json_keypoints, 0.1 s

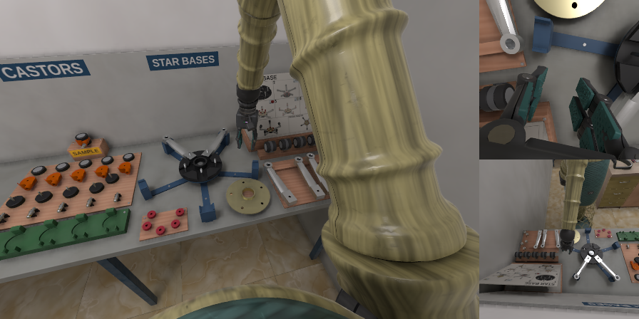R 726 -332 128, 1 0 -100, 56 83 0, 45. Base. Head -24 42. Camera 127 -34 624, 68 -30 -66, -40 -91 0
{"arm": {"points": [725.1, -332.0, 248.0, 707.6, -359.1, 128.0, 744.1, -305.7, 128.0]}, "base": [0.0, 0.0, 0.000], "head": [-0.417, 0.725]}

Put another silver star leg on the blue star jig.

{"arm": {"points": [693.1, -373.1, 243.4, 676.1, -401.2, 123.5, 709.7, -345.9, 123.2]}, "base": [-0.1, 0.0, 0.000], "head": [-0.415, 0.725]}
